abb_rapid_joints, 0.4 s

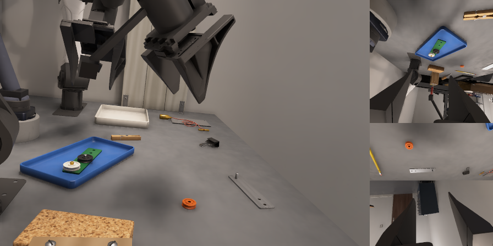R joints 14 -31 124 43 83 -8, 320 -223 933, 65 28 -71, -40 92 -1, 68. L joints 65 -17 124 32 70 -21, 157 -8 898, -4 -71 -71, 100 -7 0, 75. Camera 240 -649 993, 19 95 -24, 98 -16 14
T_ROB_R: MoveAbsJ [13.6,-30.9,124.0,42.7,83.3,-7.6], vmax, fine, tool0;
T_ROB_R: g_MoveTo 67.7;
T_ROB_L: MoveAbsJ [64.9,-17.4,123.8,32.4,70.2,-21.5], vmax, fine, tool0;
T_ROB_L: g_MoveTo 74.8;

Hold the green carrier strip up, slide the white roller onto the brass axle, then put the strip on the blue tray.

Stop;
